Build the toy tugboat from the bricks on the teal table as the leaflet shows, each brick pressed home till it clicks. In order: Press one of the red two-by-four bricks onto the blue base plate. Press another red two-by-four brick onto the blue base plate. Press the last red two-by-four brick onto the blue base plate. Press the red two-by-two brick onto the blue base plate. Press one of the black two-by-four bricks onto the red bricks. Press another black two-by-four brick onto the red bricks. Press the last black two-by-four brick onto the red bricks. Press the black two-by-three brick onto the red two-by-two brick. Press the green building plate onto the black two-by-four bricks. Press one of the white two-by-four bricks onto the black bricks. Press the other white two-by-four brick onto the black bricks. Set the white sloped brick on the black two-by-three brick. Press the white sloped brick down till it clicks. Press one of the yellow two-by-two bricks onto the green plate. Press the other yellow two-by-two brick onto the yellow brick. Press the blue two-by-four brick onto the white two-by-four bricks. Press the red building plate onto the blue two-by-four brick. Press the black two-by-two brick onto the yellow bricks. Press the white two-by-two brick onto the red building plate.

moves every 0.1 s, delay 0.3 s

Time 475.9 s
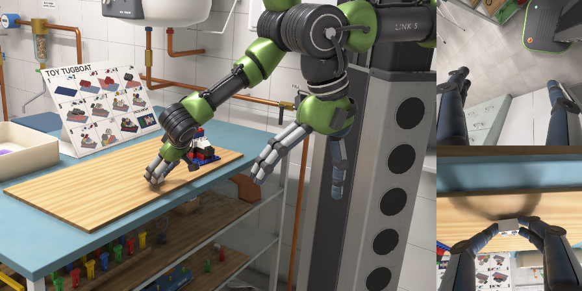C519 R465624539456586526449500414029t500476646i512521647m488522647e541521536 L536570416473596492592528526126t500575645i512426647m488426647e615496440

Rt500491500i500514500m500509500
Rt500493500i500515500
Ri500514500
Ri500509500
hold
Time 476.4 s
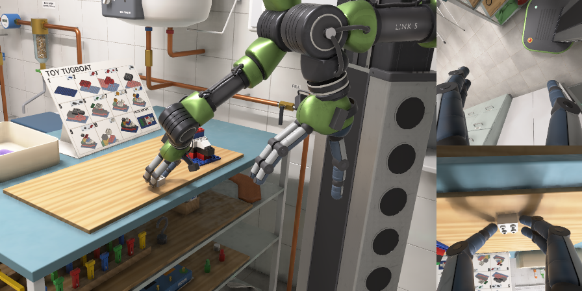C519 R465624539456586526449500414046t500468646i512530647m488531647e541521536 L536570416473596492592528526126t500575645i512426647m488426647e615496440

hold
Ri500501500
Ri500499500
hold
Ri500497500
hold
R500497500i500496500
R500492500i500496500
R500486500500499499500
R500480500500498497500
